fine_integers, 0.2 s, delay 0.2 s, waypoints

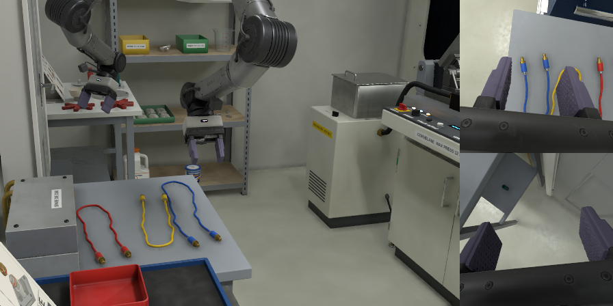R 246 -277 196, 50 32 -81, 54 -84 1, 94. L 144 387 211, 16 68 -72, 97 -23 0, 55. Base. Camera 728 1555 666, -46 -83 -32, -88 48 3
24573,-27705,19554,-27185,-8039,-8887,9400,14388,38667,21126,-19920,-15827,-8088,5500,0,0,0

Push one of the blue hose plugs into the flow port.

24509,-27760,19532,-27277,-8071,-8713,9400,14420,38606,21171,-19979,-15882,-8014,5500,833,3900,-1340
